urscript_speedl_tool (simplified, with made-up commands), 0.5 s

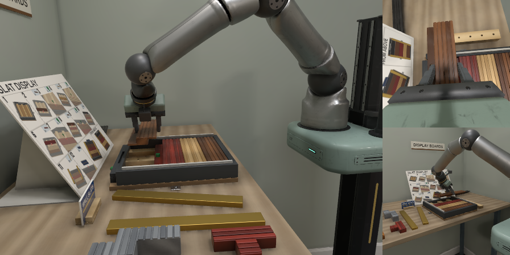R -140 201 849, -6 81 58, 99 0 10, 55. Base. Camera 1150, -1 23 97, 100 3 0

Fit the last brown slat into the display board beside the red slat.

speedl(in_tool([-0.146, 0.000, -0.085, 0.00, 0.00, 0.00]), a=5)
rq_move(150)
set_base([0.000, 0.000, 0.000])
